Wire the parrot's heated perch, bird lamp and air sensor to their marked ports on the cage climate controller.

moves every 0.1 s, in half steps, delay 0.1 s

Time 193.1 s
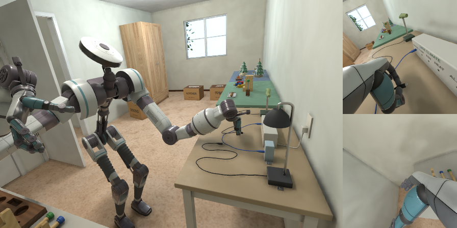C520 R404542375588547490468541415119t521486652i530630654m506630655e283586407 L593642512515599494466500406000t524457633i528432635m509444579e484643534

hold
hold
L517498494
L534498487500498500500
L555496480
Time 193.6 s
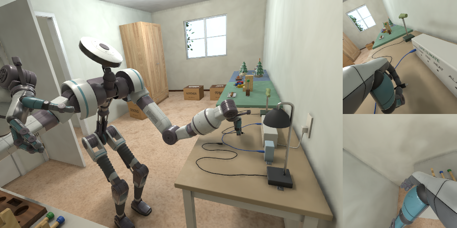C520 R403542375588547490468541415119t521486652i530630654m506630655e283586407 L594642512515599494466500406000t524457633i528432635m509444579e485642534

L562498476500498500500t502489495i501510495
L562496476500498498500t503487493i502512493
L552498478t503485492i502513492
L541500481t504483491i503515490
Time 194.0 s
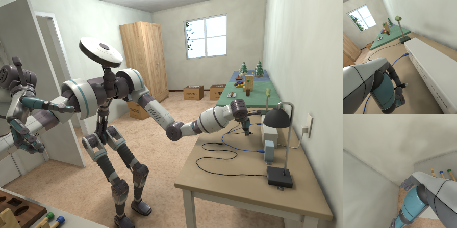C520 R404542375588547489468541415119t521486652i530630654m506630655e283586407 L606642507515599495467500405000t524457633i528432635m509444579e493633530

L530500486t504481490i503517489
L518500491t504480489
L511498495t504481491i504516490
L506500499t503485493i503513493m500499499
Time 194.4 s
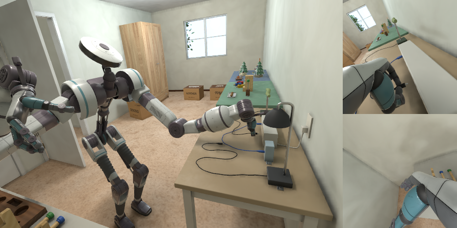C520 R403542375588547490468541415119t521486652i530630654m506630655e283586407 L613642504515599495468500405000t524457632i527432635m509444579e497627528

Lt503490495i502509495m500499498
Lt502492496i501507496
Lm500501500
hold
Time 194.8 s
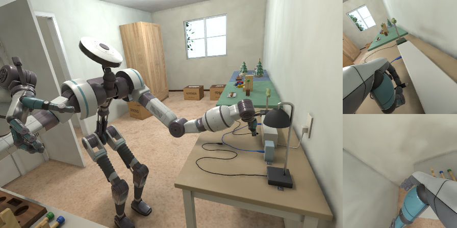C520 R403542375588547490468541415119t521486652i530630654m506630655e283586407 L613642504515599495467500405000t525457633i528432635m509443577e497627528

hold
L505500497
L509500496500500502500
L513498493501500504500
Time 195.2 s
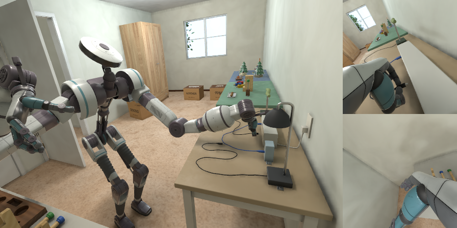C520 R403542375588547490468541415119t521486652i530630654m506630655e283586407 L614642504515599495467500405000t525457633i527432635m509445577e498627528

L515500492
L516498492
L513500495
L513500493500498500500
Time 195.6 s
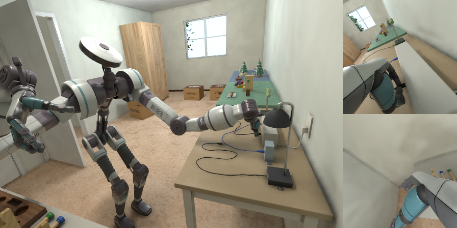C520 R403542375588547490468541415119t521486652i530630654m506630655e283586407 L617642502514599495467500405000t524457632i527432635m509445577e501622526

L512500491500496500500t503490496i502509495m500500501
L514500490500492500500t503488495i502511494
L516502490500490500500t504486493i503513492
L516502490500492500500t504484492i503515491
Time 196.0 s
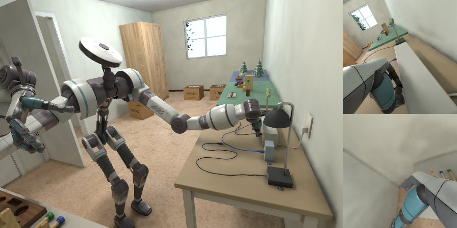C520 R403542375588547490468541415119t521486652i530630654m506630655e283586407 L619642501514599496472500404000t523456632i528431635m509445578e503618525

L515500492t506483491i503517489
L513500495t506481490i501519488
L511500495
Li504519488
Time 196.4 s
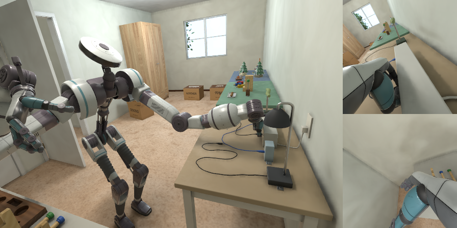C520 R403542375588547490468541415119t521486652i530630654m506630655e283586407 L620642500514599496474500403000t522456632i527431636m509444578e504616524

hold
hold
hold
L501502498
L500502500
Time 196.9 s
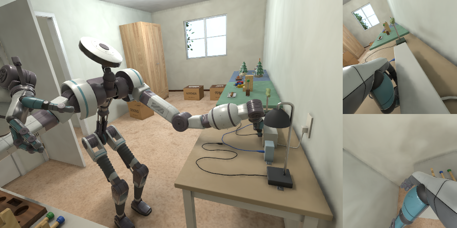C520 R403542375588547490468541415119t521486652i530630654m506630655e283586407 L620642500514599496474500404000t522456632i528431636m509444578e504615524

L498502500
L497502503
L500502500t507482490i503517488
L504502499t506486493i502514491
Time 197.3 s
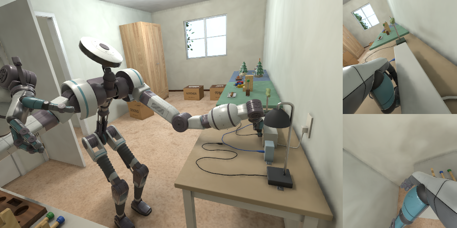C520 R403542375588547490468541415119t521486652i530630654m506630655e283586407 L620642500514599496473500404000t523456632i528432636m509444578e504616524

L508502498t506484492i503516490
L509502496t506481490i501518488
L511500493t506480489i500519487
Li503518488
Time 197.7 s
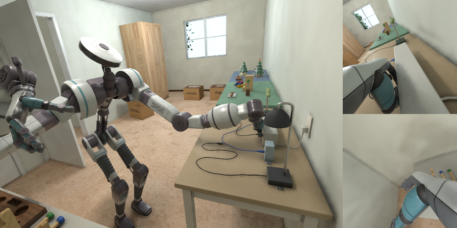C520 R403542375588547490468541415119t521486652i530630654m506630655e283586407 L621641500514599496474500403000t523456633i528432636m509444578e505615524

hold
hold
L504504499
L500504502
L499504502
